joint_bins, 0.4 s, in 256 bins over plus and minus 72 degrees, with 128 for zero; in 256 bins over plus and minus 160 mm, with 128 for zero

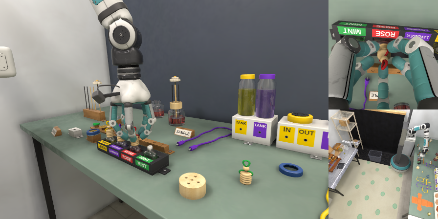R joints 52 40 115 2 25 -94, 355 -351 78, 0 0 -100, 76 66 0, 31, tips 0 -24 146, 22 -7 146, 14 19 146, -14 19 146, -23 -7 146. Torso joints 764. Base. Camera 50 -743 249, 72 66 -21, 66 -75 -5

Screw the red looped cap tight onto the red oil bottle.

128 129 128 127 127 52 50 128 128 128 128 128 128 128 128 128 128 128 128 128 128 128 128 128 128 128
